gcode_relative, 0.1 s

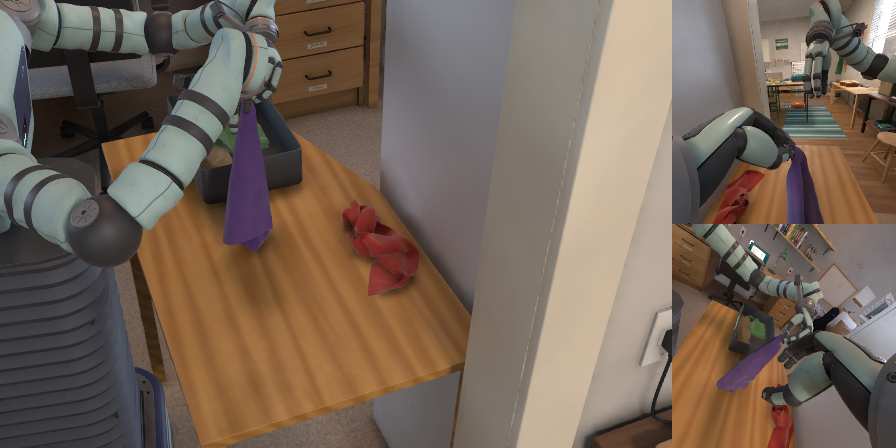R 448 -189 1176, -9 14 -99, 31 94 11, 40, tips 13 13 104, 18 66 105, 4 65 105. L 485 -49 1128, -48 -55 -68, -58 78 -22, 0, tips 13 -38 102, 17 -45 104, 4 -44 103. Base. Camera 367 -1332 1877, 16 76 -63, 98 -20 0

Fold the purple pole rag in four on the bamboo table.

T1 G91 G1 X0.5 Y-7.2 Z-4.4 A0.0 B0.9 C-3.1 S40.0
T2 G91 G1 X-1.1 Y1.1 Z7.6 A0.9 B-2.3 C-1.0 S0.0
